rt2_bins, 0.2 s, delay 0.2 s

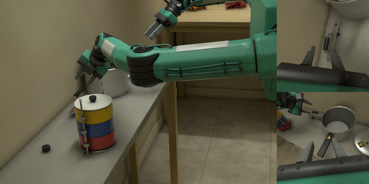R 526 -356 253, 70 33 -64, 42 -91 -1, 49. L 775 -160 134, 60 -26 -76, -77 8 -63, 41. Base. Camera 328 1273 704, 15 -91 -39, -99 -13 -7

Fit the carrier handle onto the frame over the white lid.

0 128 128 128 128 128 128 140 128 127 127 128 128 128 159 128 128 128
